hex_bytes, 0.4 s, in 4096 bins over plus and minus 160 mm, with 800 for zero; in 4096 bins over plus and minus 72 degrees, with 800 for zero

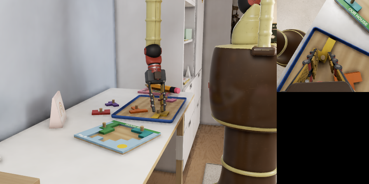R 90 357 1274, 7 92 -38, -98 -1 -21, 30. Camera 400, 0 22 98, 100 1 0

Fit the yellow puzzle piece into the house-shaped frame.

7FE801805800800800F2D
